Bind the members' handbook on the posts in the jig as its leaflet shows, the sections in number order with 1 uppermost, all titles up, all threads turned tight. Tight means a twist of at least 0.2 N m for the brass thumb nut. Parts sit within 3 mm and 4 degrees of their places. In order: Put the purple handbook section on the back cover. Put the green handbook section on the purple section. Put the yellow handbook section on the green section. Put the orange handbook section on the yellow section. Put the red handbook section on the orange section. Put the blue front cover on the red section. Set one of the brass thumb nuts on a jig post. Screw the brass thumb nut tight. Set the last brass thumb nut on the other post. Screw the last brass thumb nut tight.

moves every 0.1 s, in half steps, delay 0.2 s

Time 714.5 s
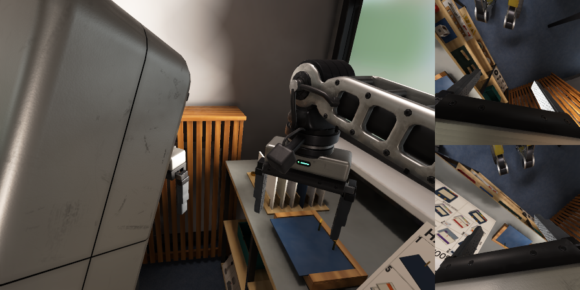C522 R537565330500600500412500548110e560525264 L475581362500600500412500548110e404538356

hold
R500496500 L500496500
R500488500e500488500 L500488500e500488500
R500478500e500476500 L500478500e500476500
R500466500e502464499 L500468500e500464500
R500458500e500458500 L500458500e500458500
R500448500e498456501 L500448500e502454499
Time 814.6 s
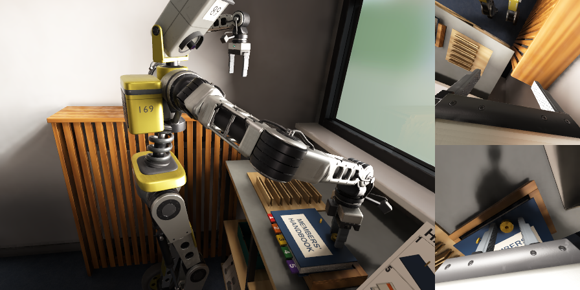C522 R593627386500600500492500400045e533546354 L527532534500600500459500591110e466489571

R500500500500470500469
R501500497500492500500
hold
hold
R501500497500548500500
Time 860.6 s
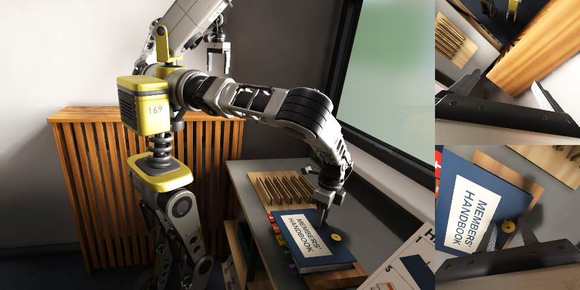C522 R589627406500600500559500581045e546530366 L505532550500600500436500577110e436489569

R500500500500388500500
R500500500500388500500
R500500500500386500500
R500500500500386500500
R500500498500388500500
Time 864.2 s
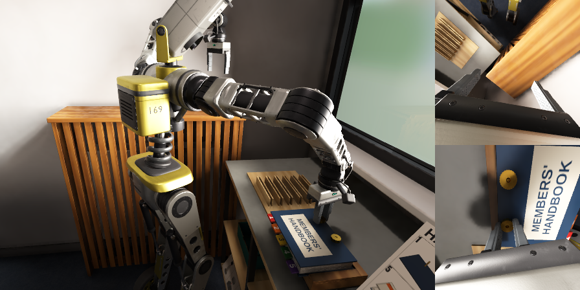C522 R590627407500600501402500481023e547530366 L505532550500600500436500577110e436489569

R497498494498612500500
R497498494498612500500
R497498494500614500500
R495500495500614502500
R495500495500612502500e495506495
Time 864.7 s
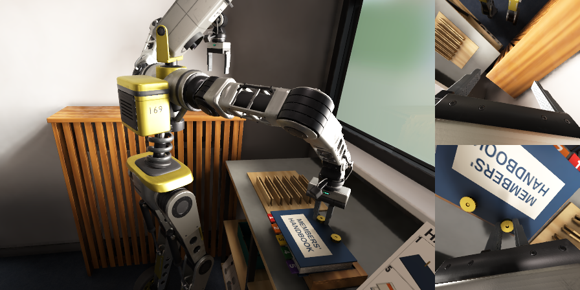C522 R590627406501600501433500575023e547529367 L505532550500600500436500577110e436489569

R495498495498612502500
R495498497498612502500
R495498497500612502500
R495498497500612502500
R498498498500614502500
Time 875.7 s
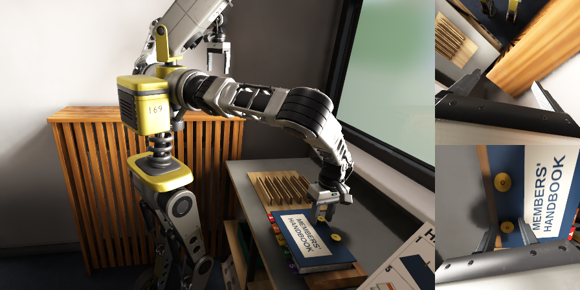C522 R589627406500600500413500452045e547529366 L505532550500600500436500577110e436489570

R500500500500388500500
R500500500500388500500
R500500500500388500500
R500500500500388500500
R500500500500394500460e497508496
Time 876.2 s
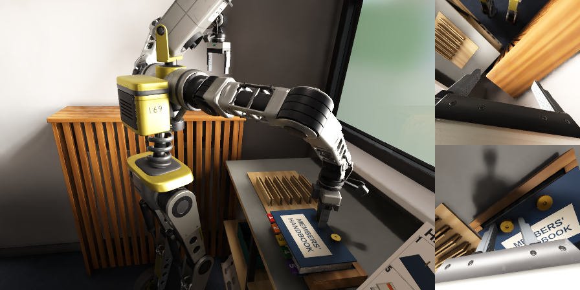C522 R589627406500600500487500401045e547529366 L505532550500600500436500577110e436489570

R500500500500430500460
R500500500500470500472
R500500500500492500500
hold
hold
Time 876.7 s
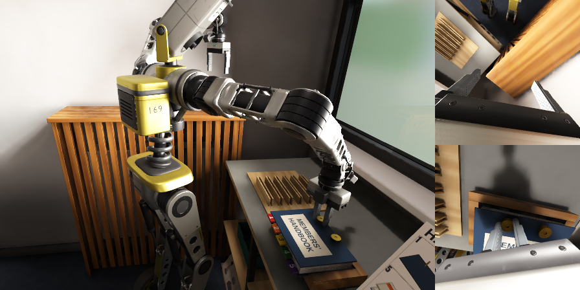C522 R589627406500600500557500418023e546530366 L505532550500600500436500577110e436489570

R500500500500546500500
R500500500500590500500
R500500500500608500500
R500500498500610500500
R500500498500610500500
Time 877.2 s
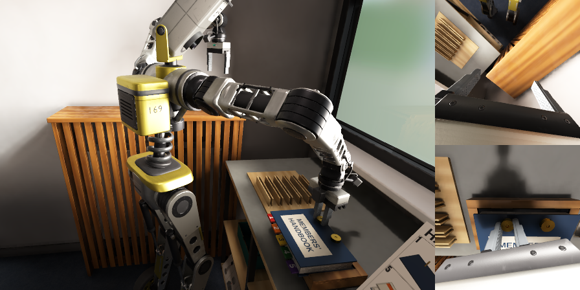C522 R589627406500600500519500402023e546530366 L505532550500600500436500577110e436489570

R502500498500610500500
R502500498500610500500
R500500498500610500500
R499500496500610500500
R499500496500610500500
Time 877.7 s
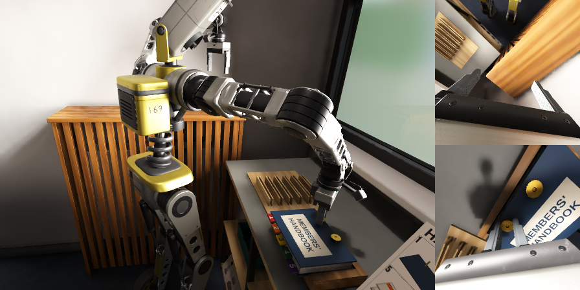C522 R589627406500600500427500432023e547530366 L505532550500600500436500577110e436489570

R499500496500610500500
R499500496500610500500
R499498496500610500500
R497498496500610500500
R497498496500610502500
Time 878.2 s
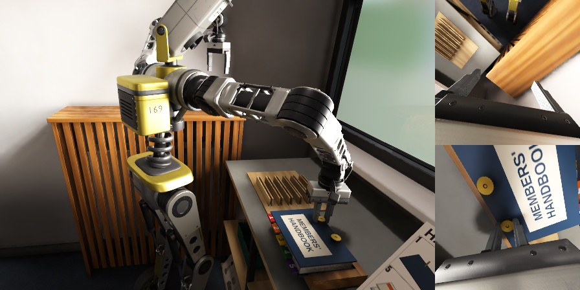C522 R590627406500600500401500516023e547529366 L505532550500600500436500577110e436489570

R497498496500612502500e495506495
R497498496500612502500
R497498496500610502500
R497498496500610502500
R495498497500610502500
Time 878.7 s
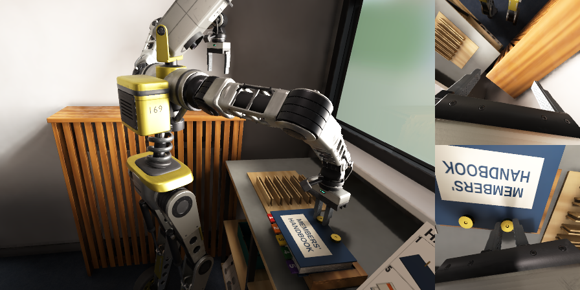C522 R590627406501600500462500593023e546530366 L505532550500600500436500577110e436489570

R496498499500610502500
R498498498500610502500
R498498498500610502500
R498498498500606500500
R498498498500588500500
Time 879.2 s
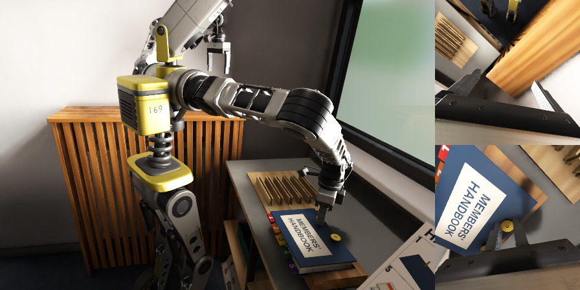C522 R590627406500600500567500575023e547530366 L505532550500600500436500577110e436489570

R498498500500564500500
R500498500500536500500
R500498500
hold
hold
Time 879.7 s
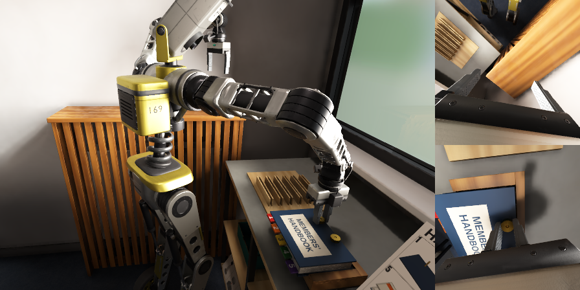C522 R589627406500600500596500527023e547530366 L505532549500600500436500577110e436489570

hold
hold
R500496500
hold
hold
R500496500500502500522
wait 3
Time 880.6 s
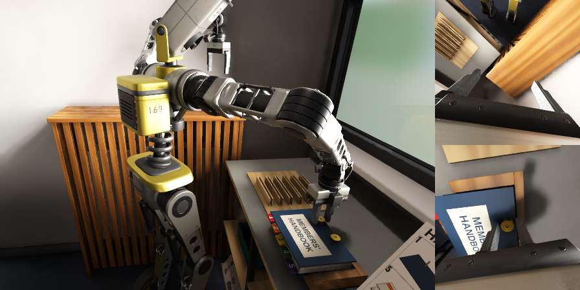C522 R589627406500600500597500525045e547530366 L505532550500600500436500577110e436489570

R500490500
R500472500
R500448500
R500426500
R500414500e466480481
R498414500
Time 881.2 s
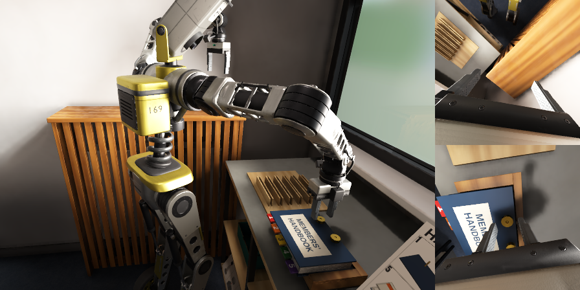C522 R589621406500600500597500525045e544527365 L505532550500600500436500577110e436489570

R498430500
R500456500
R500478500
hold
hold
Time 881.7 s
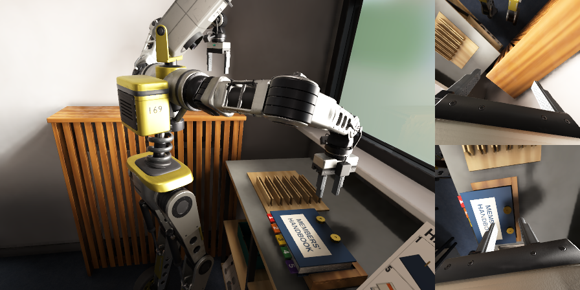C522 R589602406500600500597500525045e538523362 L505532550500600500436500577110e436489569

hold
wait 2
R502502500
hold
R500502500
hold
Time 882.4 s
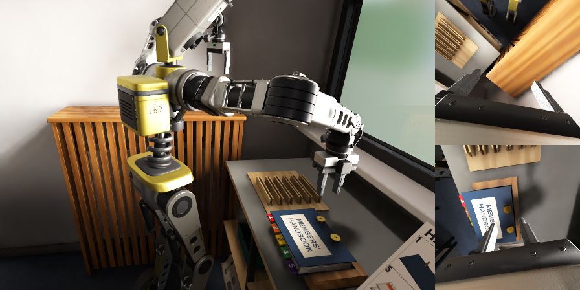C522 R589601406500600500597500525045e537523361 L505532550500600500436500577110e436489569

hold
hold
hold
hold
hold
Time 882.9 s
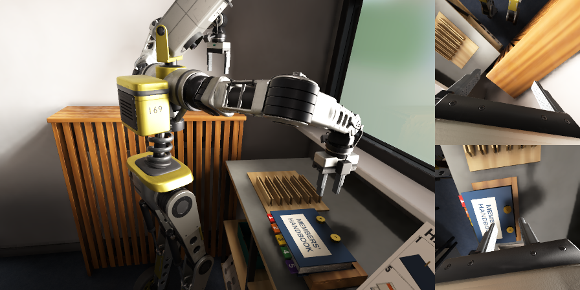C522 R589601406500600500597500525045e537523361 L505532550500600500436500577110e436489569

hold
hold
hold
hold
hold
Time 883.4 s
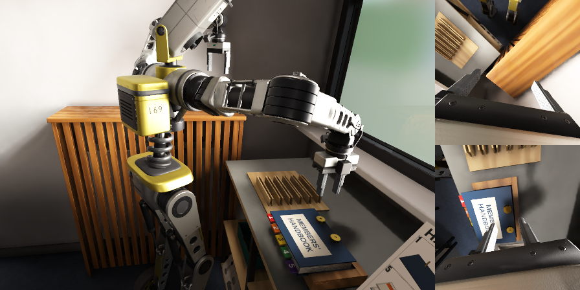C522 R589601406500600500597500525045e537523361 L505532550500600500436500577110e436489569

done
